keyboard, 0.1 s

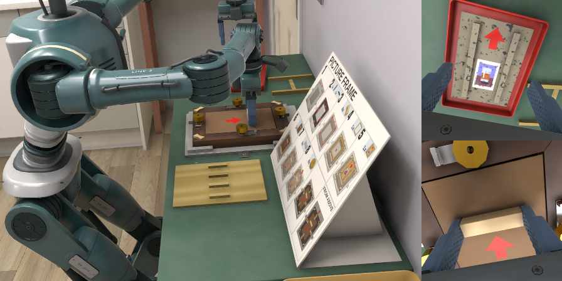R 57 613 1289, -1 100 -1, 2 -1 -100, 68. L 47 540 1682, 1 100 0, 99 -1 -13, 91. Base. Camera 662, -4 47 88, 100 8 0

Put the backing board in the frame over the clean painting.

R> x8
